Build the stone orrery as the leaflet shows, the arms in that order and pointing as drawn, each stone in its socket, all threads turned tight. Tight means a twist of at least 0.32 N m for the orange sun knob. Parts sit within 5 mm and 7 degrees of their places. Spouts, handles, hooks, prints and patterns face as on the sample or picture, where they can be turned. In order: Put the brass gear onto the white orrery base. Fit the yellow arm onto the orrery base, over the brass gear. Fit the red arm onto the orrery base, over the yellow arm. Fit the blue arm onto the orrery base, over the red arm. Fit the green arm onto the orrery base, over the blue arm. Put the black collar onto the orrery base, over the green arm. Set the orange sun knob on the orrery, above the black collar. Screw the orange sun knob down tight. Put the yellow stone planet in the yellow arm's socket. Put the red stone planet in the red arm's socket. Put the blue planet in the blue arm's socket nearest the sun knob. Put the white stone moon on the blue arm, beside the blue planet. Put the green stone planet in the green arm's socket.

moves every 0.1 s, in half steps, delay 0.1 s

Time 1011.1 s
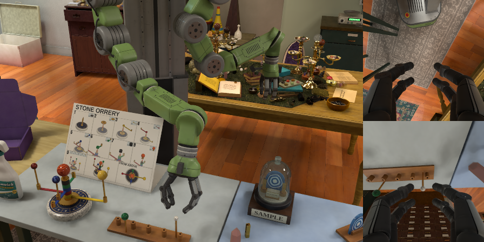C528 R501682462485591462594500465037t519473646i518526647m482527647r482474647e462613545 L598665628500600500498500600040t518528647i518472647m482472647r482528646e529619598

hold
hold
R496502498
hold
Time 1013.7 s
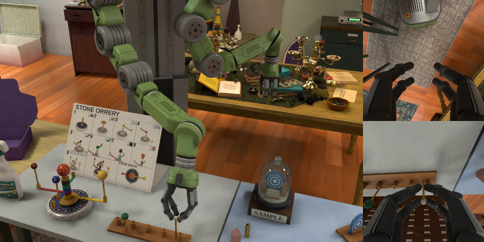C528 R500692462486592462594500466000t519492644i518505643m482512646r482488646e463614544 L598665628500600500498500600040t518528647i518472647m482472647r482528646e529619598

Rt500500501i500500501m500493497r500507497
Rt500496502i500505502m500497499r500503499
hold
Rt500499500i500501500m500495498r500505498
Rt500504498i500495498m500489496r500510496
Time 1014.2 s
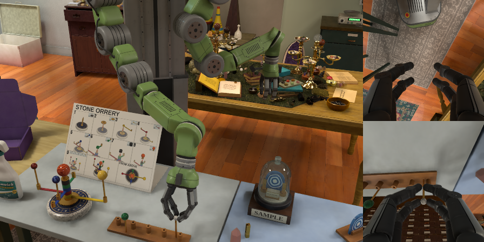C528 R500692462486592462594500466004t519489645i518509644m482513646r482487646e463614544 L598665628500600500498500600040t518528647i518472647m482472647r482528646e529619598

Rt500506497i500492497m500488495r500512495
hold
Ri500496498
Rt500496502i500505502m500497499r500503499
hold
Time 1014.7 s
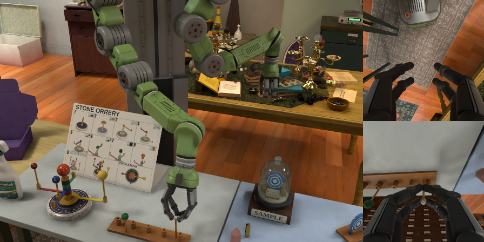C528 R500692462486592462594500466000t519492644i518505643m482512646r482487646e463614544 L598665628500600500498500600040t518528647i518472647m482472647r482528646e529619598

Rt500497501
Rt500502499i500498499m500492497r500508497
Rt500506497i500492496m500488495r500512495
hold
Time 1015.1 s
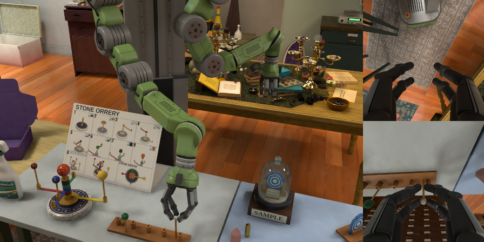C528 R500692462486592462594500466000t519491644i518506643m482512646r482487646e463614544 L598665628500600500498500600040t518528647i518472647m482472647r482528646e529619598

Rt500503499i500495498
Rt500499500i500500501m500493497r500507497
Rt500496502i500505502m500497499r500503499
hold
Rt500501500i500499499m500492497r500508497
Rt500505498i500493497m500488495r500512495
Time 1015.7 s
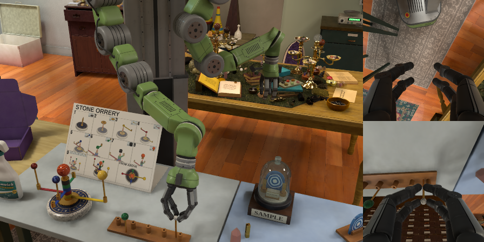C528 R500692462486592462594500466004t519489645i518509644m482513646r482487646e463614544 L598665628500600500498500600040t518528647i518472647m482472647r482528646e529619598

hold
hold
Rt499500500i500501500m500493497r500507497
Rt500497501i500505502m500497499r500503499
hold
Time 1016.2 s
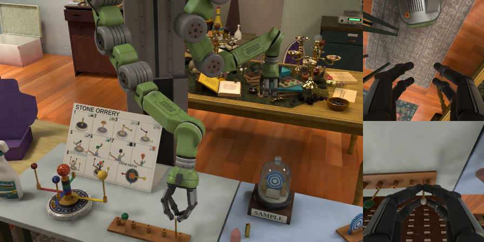C528 R500692462486592462594500466000t518491644i518506643m482513646r482487646e463614544 L598665628500600500498500600040t518528647i518472647m482472647r482528646e529619598

Rt500499500i500502501m500495498r500505498
Rt500504498i500495498m500490496r500510496
Rt500505498i500493497m500488495r500512495
Rr500512496
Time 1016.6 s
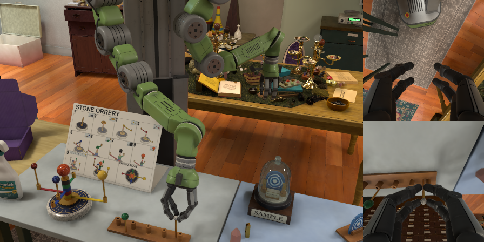C528 R500692462486592462594500466000t518492644i518506643m482512645r482487645e463614544 L598665628500600500498500600040t518528647i518472647m482472647r482528646e529619598

hold
Rt500496502i500504502m500497500r500503500
Rm500497499
Rm500497499r500503499
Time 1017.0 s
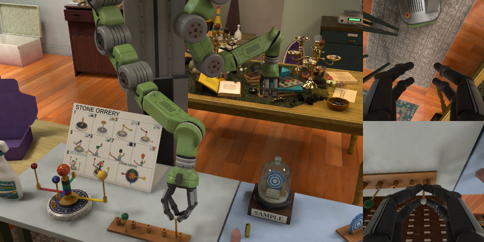C528 R500692462486592462594500466002t518490645i518507644m482513646r482487646e463614544 L598665628500600500498500600040t518528647i518472647m482472647r482528646e529619598

Rt500502499i500498499m500492497r500508497
Rt500506498i500493497m500488495r500512495
hold
hold
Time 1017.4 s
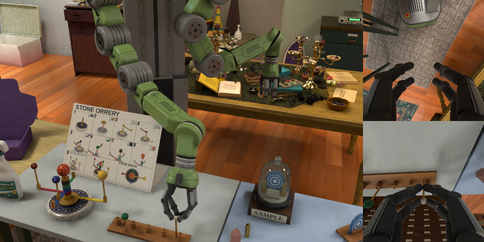C528 R500692462486592462594500466000t518492644i518505643m482512646r482488646e463614544 L598665628500600500498500600040t518528647i518472647m482472647r482528646e529619598

Rt500499500i500500499m500493497r500507497
Rt500496501i500504502m500497499r500503499
hold
R499492502t500499500i500502501m500495498r500505498
R499476502t500504499i500495498m500490496r500510496
R497464501501502498500t500506498i500493496m500488495r500512495
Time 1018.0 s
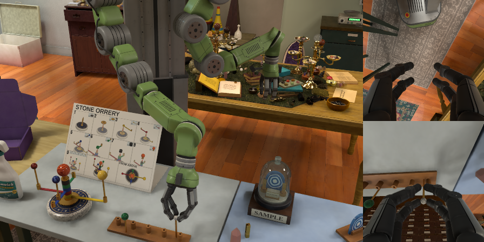C528 R500690462486592462594500466003t518489645i518508645m482513646r482487646e462614544 L598665628500600500498500600040t518528647i518472647m482472647r482528646e529619598

R494454499500508496500
R478456491504522493500i500496498
R453462478509542487500t500496501i500505502m500497499r500503499
R431470469511556483500
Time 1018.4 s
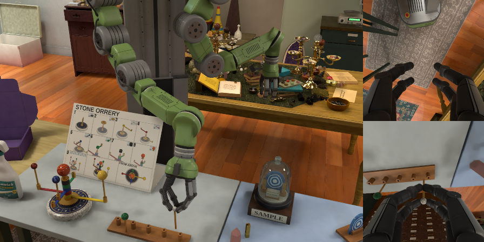C528 R497681461486593466589497455000t518492644i518505643m482512646r482488646e460612543 L598665628500600500498500600040t518528647i518472647m482472647r482528646e529619598

R415478468512562481500
R406482472511566483500t500502499i500497499m500492497r500508497
R404482477512568486500t500506498i500492497m500488495r500512495
R404482486512566490500
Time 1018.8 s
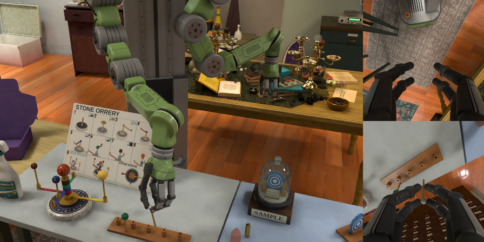C528 R479676454486597481557492418002t518490645i518508644m482512646r482487646e454607535 L598665628500600500498500600040t518528647i518472647m482472647r482528646e529619598

R403482495513566493500
R402484503512568495500t500499500i500501500m500493497r500507497
R402486508513568497500t500496501i500505502m500497499r500503499
R401486514512568502500
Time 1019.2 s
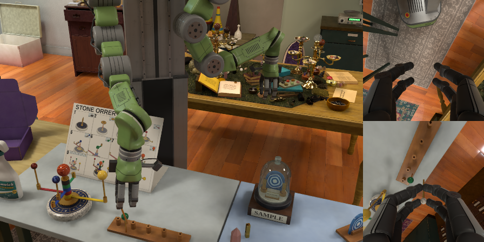C528 R458672454486599497510498400000t518491644i518506643m482512646r482487646e446602530 L598665628500600500498500600040t518528647i518472647m482472647r482528646e529619598

R402484519512568504500t500499500i500501500m500495498r500505498
R402486524511568506500t500504499i500494498m500490496r500510496
R401486526512568508500t500506498i500492496m500488495r500512495
R401486526512566511500i500494497
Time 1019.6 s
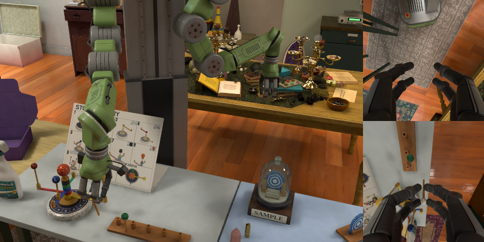C528 R436669459486598513459506409000t518491644i518506644m482512646r482487646e438597527 L598665628500600500498500600040t518528647i518472647m482472647r482528646e529619598

R402486528512566515500i500496498
R404488529511564517500t500496501i500505502m500498499r500503499
R408490529510562519500
R424496526510554519500t500497501
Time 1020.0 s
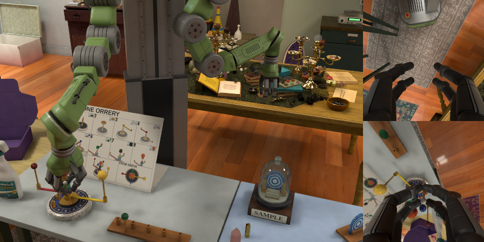C528 R415666465486595528420506440000t518491644i518507644m482513646r482487646e429591522 L598665628500600500498500600040t518528647i518472647m482472647r482528646e529619598

R442504520510544516500t500502499i500498499m500492497r500507497
R464508513507530513500t500506498i500492497m500488496r500511496
R486506506
R498502504499502502500t500503499i500495498m500489496r500511496
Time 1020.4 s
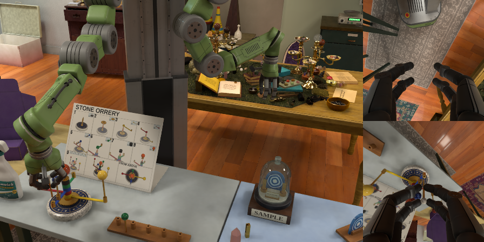C528 R404666469487591538406501466000t518492644i518505643m482512646r482488646e425588518 L598664628500600500498500600040t518528647i518472647m482472647r482528646e529619598

Rt500499500i500501500m500493497r500507497e503532508
R502500501t500496502i500505502m500498499r500502499
hold
Rt500499500i500501500m500495498r500505498
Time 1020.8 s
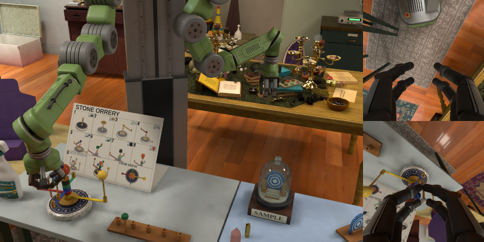C528 R404666469486592538406500466002t518490645i518507644m482513646r482487646e425588519 L598665628500600500498500600040t518528647i518472647m482472647r482528646e529619598

Rt500505498i500494497m500489496r500511496
Ri500492496m500488495r500512495
Ri500494498
hold
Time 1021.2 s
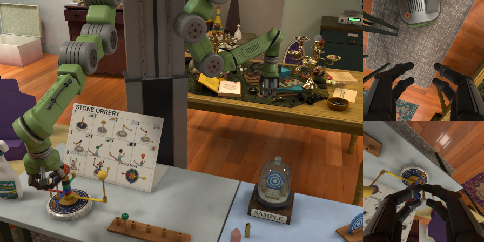C528 R404666469486592538406500466000t518492644i518505643m482512645r482488645e425588519 L598665628500600500498500600040t518528647i518472647m482472647r482528646e529619598

Rt500497501i500505502m500498499r500502499
hold
R499508502t500497501
R498518504t500502499i500498499m500492497r500508497
R498522504t500505498i500492497m500488496r500512496
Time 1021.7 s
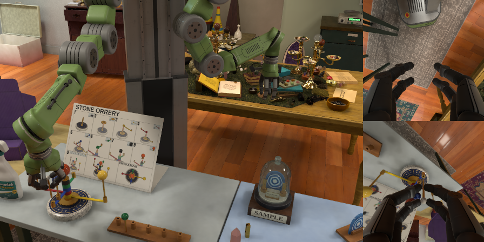C528 R404667469486592538406500466004t518489645i518509644m482513646r482487646e425589518 L598665628500600500498500600040t518528647i518472647m482472647r482528646e529619598

R498520504499500497500
R501516503i500495498m500489496r500511496
R501514503t500499500i500501500m500493497r500507497
R501510503t500497501i500505502m500498499r500502499
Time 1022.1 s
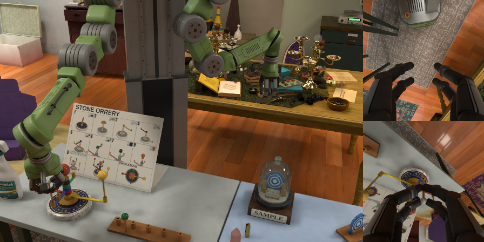C528 R404671469487592538406501466000t518492644i518505643m482512646r482488646e424591518 L598665628500600500498500600040t518528647i518472647m482472647r482528646e529619598

hold
R500502500t500501500i500499500m500493497r500507497
Rt500505498i500493497m500489495r500512495
Rm500489495
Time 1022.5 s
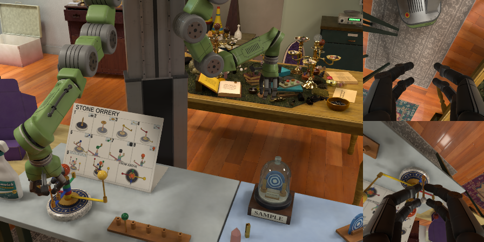C528 R404672469487592538406501466001t518490645i518508644m482512646r482488646e424591518 L598665628500600500498500600040t518528647i518472647m482472647r482528646e529619598

Rt500504499i500494498m500488496r500512496e503514508
Rt500500501i500500501m500493498r500506498
R501504503t500497502i500504502m500497500r500503500
R501504503i500503501m500497499r500503499
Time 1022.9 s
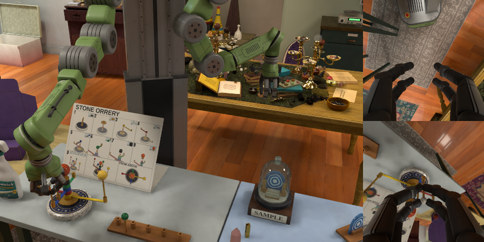C528 R404672469487592538406501466000t518492645i518506644m482512646r482488646e425592518 L598665628500600500498500600040t518528647i518472647m482472647r482528646e529619598

R499504502t500500499i500500499m500494498r500506498
Rt500505497i500494497m500489495r500511495
Ri500493497m500488495r500512495
Rm500488495
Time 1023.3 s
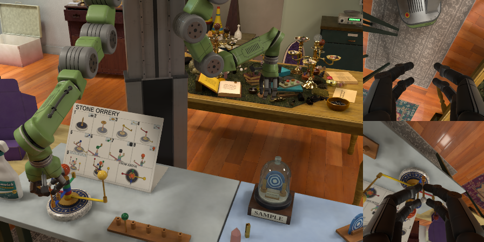C528 R404673469487592538406501466000t518492644i518505643m482511646r482488646e424592518 L598665628500600500498500600040t518528647i518472647m482472647r482528646e529619598

Rt500500501i500500501m500494498r500506498
Rt500497502i500504502m500497499r500503499
hold
R503502504t500500499i500500499m500494498r500506498
Rt500505498i500494497m500489496r500511496
Rt500506497i500492496m500488495r500512495
hold
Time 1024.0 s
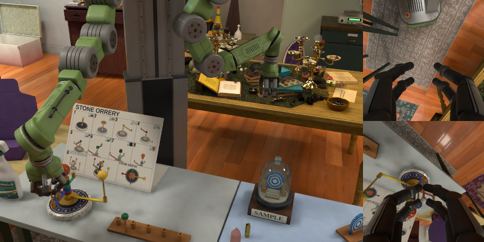C528 R404673470487592538406501466000t518492644i518506643m482511646r482489646e425592519 L598665628500600500498500600040t518528647i518472647m482472647r482528646e529619598

Rt500499500i500500501m500494497r500506497
R500502500t500497501i500503502m500497499r500503499
R502510501501500503500
R504518502500500504500t500500501i500500499m500494498r500506498
R502514501t500504499i500494497m500489496r500511496
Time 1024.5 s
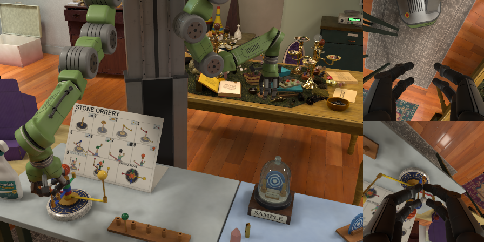C528 R405674470486591538406500466001t518490645i518507645m482512646r482488646e425593518 L598665628500600500498500600040t518528647i518472647m482472647r482528646e529619598

Rt500505498i500493497m500488495r500512495
R499504502500500500500
Rt500500499i500500501m500493498r500506498
Rt500497501i500504501m500497499r500502499
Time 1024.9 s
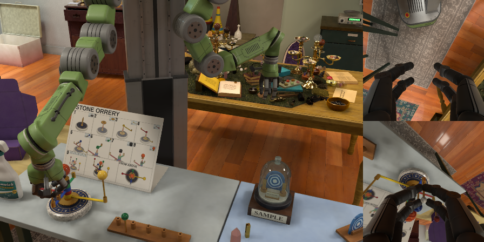C528 R404675470485591538406499466000t518492644i518505644m482511646r482489646e425593518 L598665628500600500498500600040t518528647i518472647m482472647r482528646e529619598

R502502501t500493502i500509502m500502500r500497500
Rt500488502i500515503m500509501r500490501
Rt500485501i500517502m500513500r500487501
Ri500513501m500512500r500488501
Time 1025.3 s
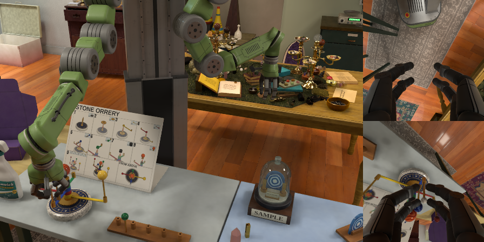C528 R405675470485591538406499466022t518480647i518518646m482519647r482481646e425593518 L598665628500600500498500600040t518528647i518472647m482472647r482528646e529619598

Ri500508500
Rm500503500
hold
R499498502
